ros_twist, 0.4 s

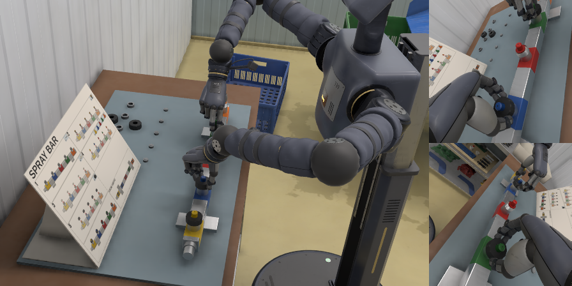R 415 -136 102, 0 0 -100, 29 96 0, 33, tips 14 22 124, 24 71 126, 6 71 125, -10 42 57, -22 42 52. L 489 137 103, 0 1 -100, -48 87 0, 34, tips 16 -20 124, 24 -68 125, 6 -69 125, -10 -41 57, -22 -41 52. Camera 666 1330 1063, -14 -81 -57, -99 13 5

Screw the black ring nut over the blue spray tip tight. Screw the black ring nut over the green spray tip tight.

right_twist: {linear: {x: -0.002, y: -0.002, z: 0.000}, angular: {x: -0.01, y: -0.01, z: -1.14}}
right_gripper: {position: 0.019}
right_thumb: {thumb_x: 0.000, thumb_y: 0.000, thumb_z: 0.000}
right_index: {index_x: 0.000, index_y: 0.000, index_z: 0.000}
right_middle: {middle_x: 0.000, middle_y: 0.000, middle_z: 0.000}
right_ring: {ring_x: -0.002, ring_y: 0.003, ring_z: -0.002}
right_little: {little_x: -0.001, little_y: 0.002, little_z: -0.003}
left_twist: {linear: {x: -0.002, y: -0.001, z: 0.001}, angular: {x: -0.02, y: 0.00, z: -1.17}}
left_gripper: {position: 0.019}
left_thumb: {thumb_x: 0.000, thumb_y: 0.000, thumb_z: 0.000}
left_index: {index_x: 0.000, index_y: 0.000, index_z: 0.000}
left_middle: {middle_x: 0.000, middle_y: 0.000, middle_z: 0.000}
left_ring: {ring_x: -0.002, ring_y: -0.002, ring_z: -0.002}
left_little: {little_x: -0.001, little_y: -0.002, little_z: -0.002}
